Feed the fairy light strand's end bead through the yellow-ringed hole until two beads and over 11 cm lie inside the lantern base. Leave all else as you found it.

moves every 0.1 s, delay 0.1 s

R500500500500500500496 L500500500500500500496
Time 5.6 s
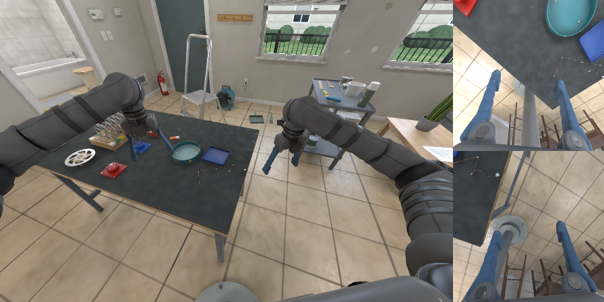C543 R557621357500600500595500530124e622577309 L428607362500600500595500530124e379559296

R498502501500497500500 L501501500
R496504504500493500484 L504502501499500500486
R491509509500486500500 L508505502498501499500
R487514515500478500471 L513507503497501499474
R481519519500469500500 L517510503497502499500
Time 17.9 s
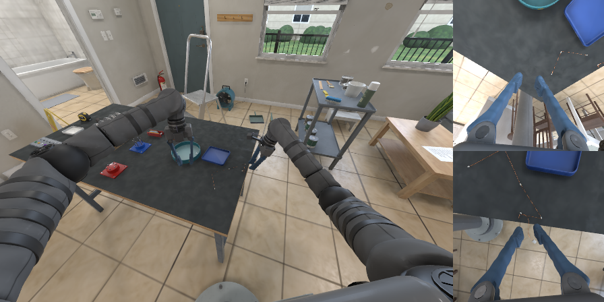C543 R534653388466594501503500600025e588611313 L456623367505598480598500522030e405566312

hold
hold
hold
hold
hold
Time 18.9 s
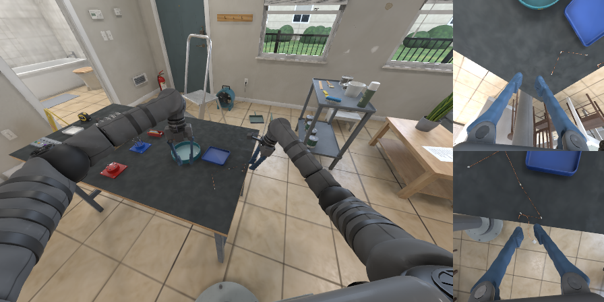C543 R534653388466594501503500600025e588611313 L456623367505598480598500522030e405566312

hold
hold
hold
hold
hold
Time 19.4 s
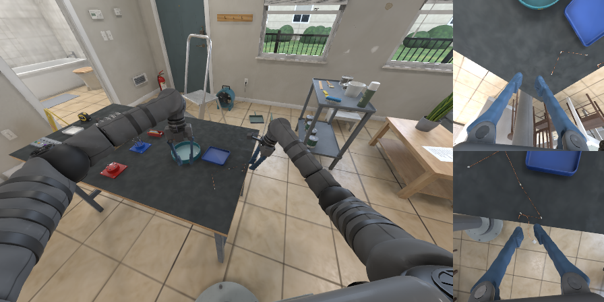C543 R534653388466594501503500600025e588611313 L456623367505598480598500522030e405566312

hold
hold
hold
hold
hold
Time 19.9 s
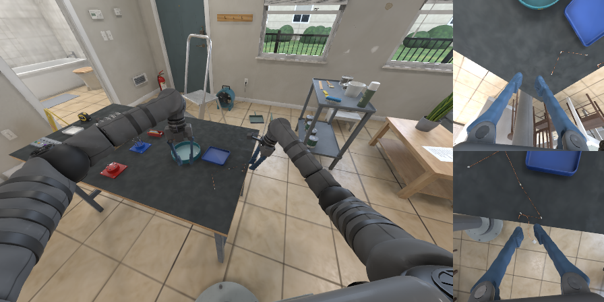C543 R534653388466594501503500600025e588611313 L456623367505598480598500522030e405566312

hold
hold
hold
hold
hold
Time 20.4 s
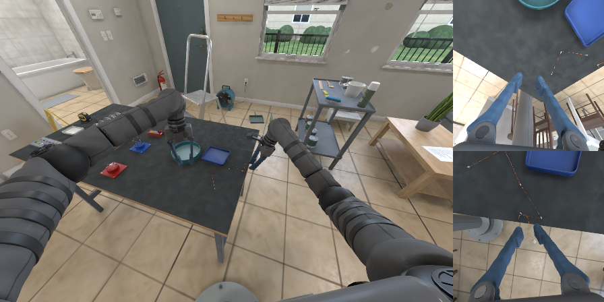C543 R534653388466594501503500600025e588611313 L456623367505598480598500522030e405566312

hold
hold
hold
hold
hold
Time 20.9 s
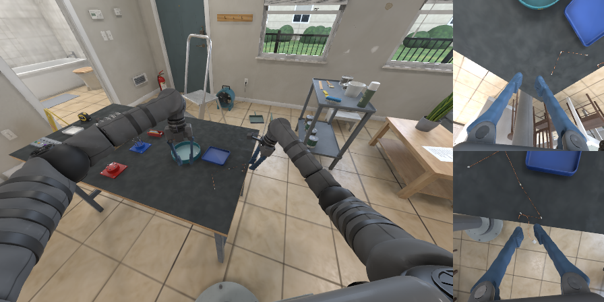C543 R534653388466594501503500600025e588611313 L456623367505598480598500522030e405566312

hold
hold
hold
hold
hold
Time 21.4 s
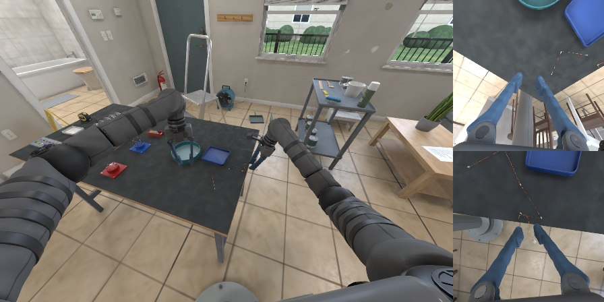C543 R534653388466594501503500600025e588611313 L456623367505598480598500522030e405566312

hold
hold
hold
hold
hold
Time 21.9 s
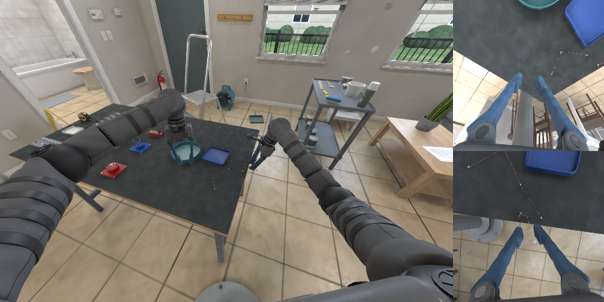C543 R534653388466594501503500600025e588611313 L456623367505598480598500522030e405566312

hold
hold
hold
hold
hold
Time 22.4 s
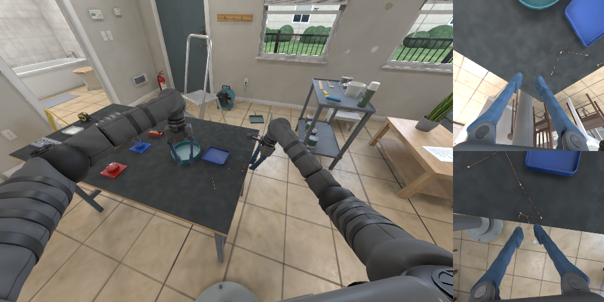C543 R534653388466594501503500600025e588611313 L456623367505598480598500522030e405566312

hold
hold
hold
hold
hold
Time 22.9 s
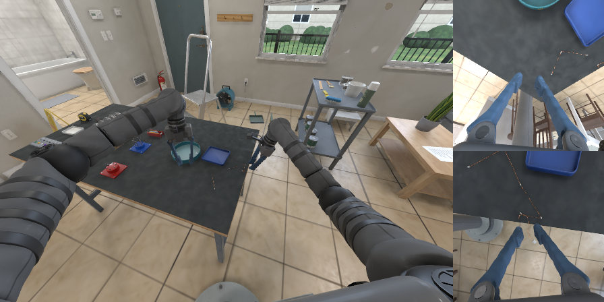C543 R534653388466594501503500600025e588611313 L456623367505598480598500522030e405566312

hold
hold
hold
hold
hold
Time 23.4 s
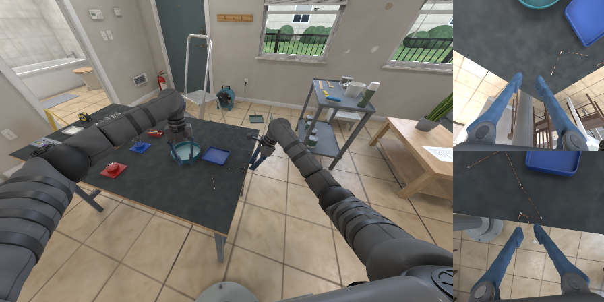C543 R534653388466594501503500600025e588611313 L456623367505598480598500522030e405566312

hold
hold
hold
hold
hold
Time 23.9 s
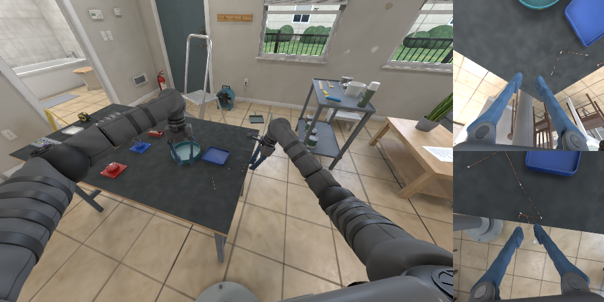C543 R534653388466594501503500600025e588611313 L456623367505598480598500522030e405566312

hold
hold
hold
hold
hold
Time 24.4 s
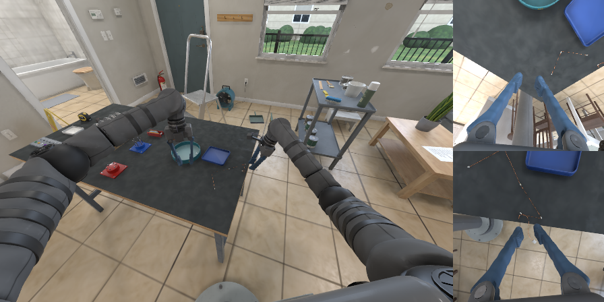C543 R534653388466594501503500600025e588611313 L456623367505598480598500522030e405566312

hold
hold
hold
hold
hold
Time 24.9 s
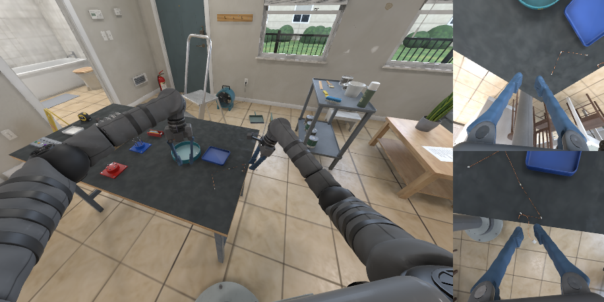C543 R534653388466594501503500600025e588611313 L456623367505598480598500522030e405566312

hold
hold
hold
R500502500500501496492
R501504499500502490491
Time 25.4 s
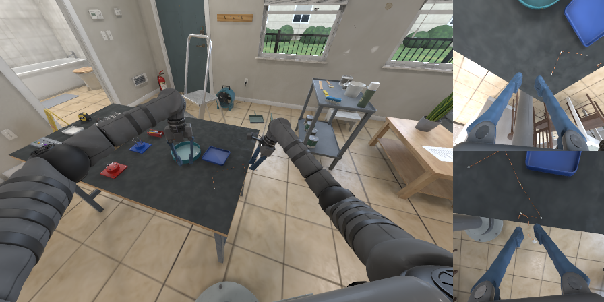C543 R534653388466594501503500600025e588611313 L456623367505598480598500522030e405566312

R501507499499504482500
R502509498498506476500
R503511499497507474500
R503512499498506475500
R503513499498505481500
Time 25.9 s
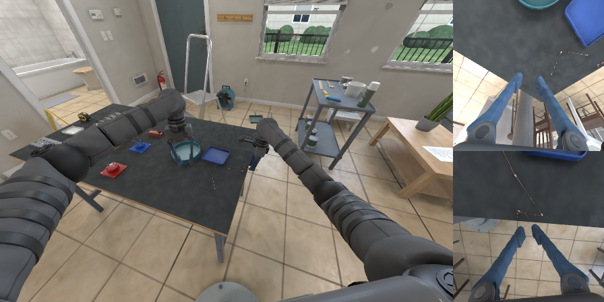C543 R535657388494600500510501599016e581607319 L456623367505598480598500522030e405566312

R502514499499503488500
R501512500
R500510500500500498484
R500506500
hold
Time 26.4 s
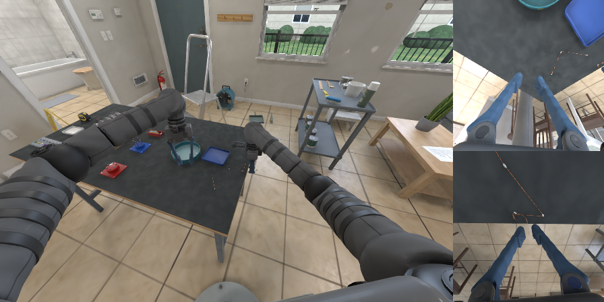C543 R536662388509600499514500599016e576607320 L456623367505598480598500522030e405566312

hold
R500500500
hold
hold
R499497500
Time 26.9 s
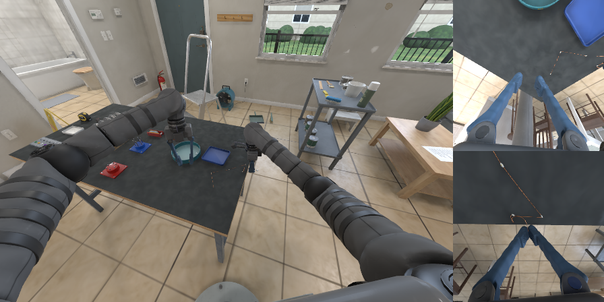C543 R536662388509600499514500599000e576607320 L456623367505598480598500522030e405566312

R498492499
R497485499
R495480497500501500500
R491476491500505501500
R485473485500508502500e505495502
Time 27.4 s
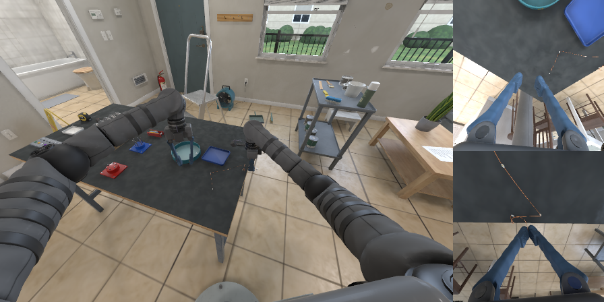C543 R534657387508600499515500599000e577605321 L456623367505598480598500522030e405566312

R481472479500511503500
R479471476500512503500
R478470475500514503500e517479508
R477470474500514503500e518474510
R477473472500515503500
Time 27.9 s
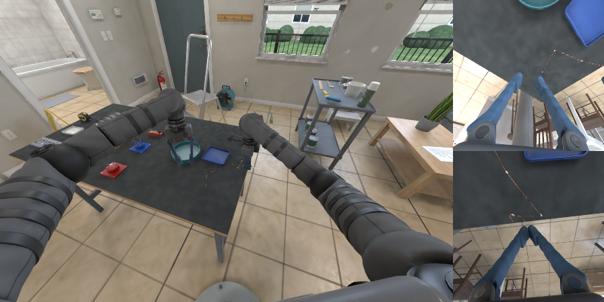C543 R526644378504600500531499595000e583599323 L456623367505598480598500522030e405566312

R477477469500515503500
R477480466500517503500
R477483465499518503500
R476485464499518503500
R476487464500518502500
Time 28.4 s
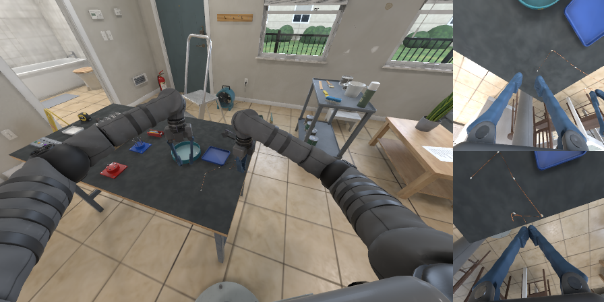C543 R516635364500600501553499585000e587591326 L456623367505598480598500522030e405566312

R478489466500516501500e498488506
R480491468499515501500e496490505
R483494472499513501500
R484496474499512501500
R485497476499511501500
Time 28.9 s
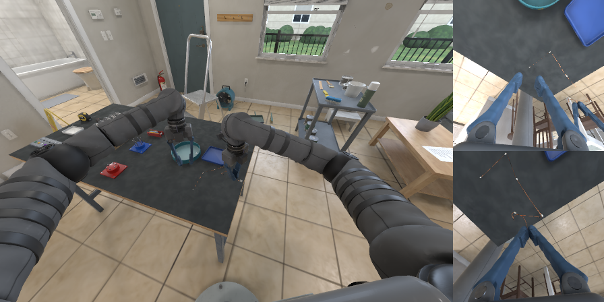C543 R507631350499600502571499570000e586586328 L456623367505598480598500522030e405566312

R485497477499511500500
R488498480500509500500
R490498484500507500500
hold
R498499496
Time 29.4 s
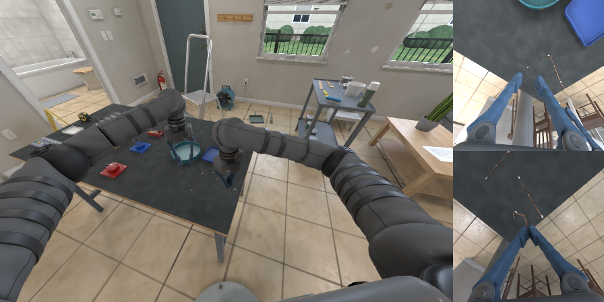C543 R502630341499600502580499559000e583583330 L456623367505598480598500522030e405566312

hold
hold
hold
hold
hold
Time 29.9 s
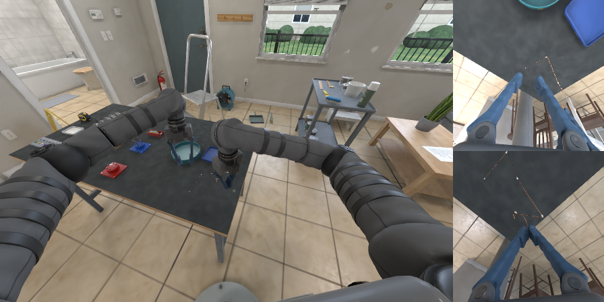C543 R501630341499600502581500559000e583583330 L456623367505598480598500522030e405566312

hold
hold
hold
hold
hold
